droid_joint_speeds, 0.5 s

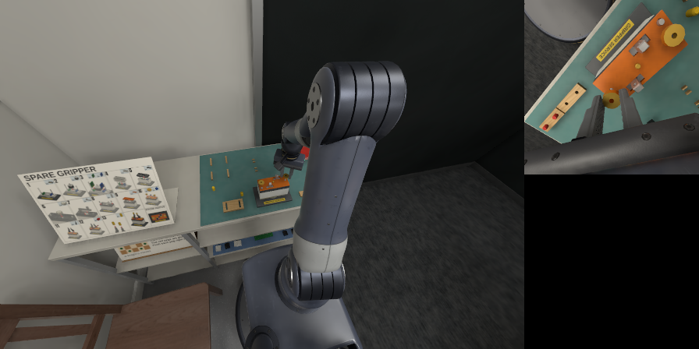R joints 11 27 102 1 50 -161, 435 -58 149, 0 0 -100, 50 86 0, 24. Torso joints 514. Base. Head -13 52. Camera 14 151 732, 60 -15 -79, -23 -97 1

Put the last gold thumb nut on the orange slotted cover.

[0.00, 0.03, 0.00, 0.00, -0.01, 0.01, 1.00, 0.000, 0.000, 0.000, 0.000, 0.00, 0.00]
